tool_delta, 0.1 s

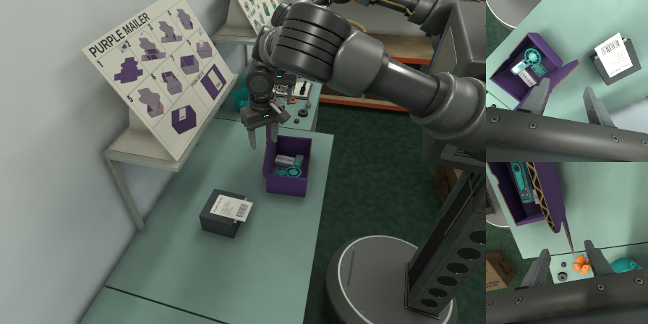R 99 621 995, 0 100 1, -97 0 23, 55. L 29 581 715, 2 100 4, -92 4 -39, 56. Base. Camera 841, -4 68 73, 100 5 0

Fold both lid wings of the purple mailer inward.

R498500501500500501500 L502506519498502545500 B500500500
